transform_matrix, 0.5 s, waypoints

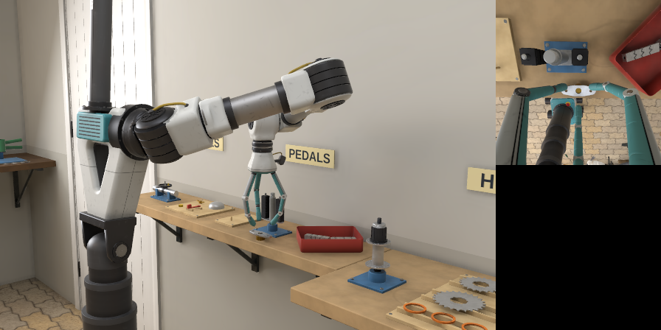R 418 -161 57, 0 0 -100, -53 -85 0, 52, tips 0 -33 199, 28 16 199, -28 16 199. Camera -689 -1216 469, 70 70 -16, 71 -71 0
matrix: 0.847 -0.532 -0.003 0.418 -0.532 -0.847 0.003 -0.161 -0.004 -0.001 -1.000 0.057; gripper: 0.052; thumb: 0.000 -0.033 0.199; index: 0.028 0.016 0.199; middle: -0.028 0.016 0.199

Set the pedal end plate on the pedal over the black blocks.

matrix: 0.847 -0.531 -0.003 0.418 -0.531 -0.847 0.003 -0.162 -0.004 -0.001 -1.000 0.022; thumb: 0.000 -0.032 0.199
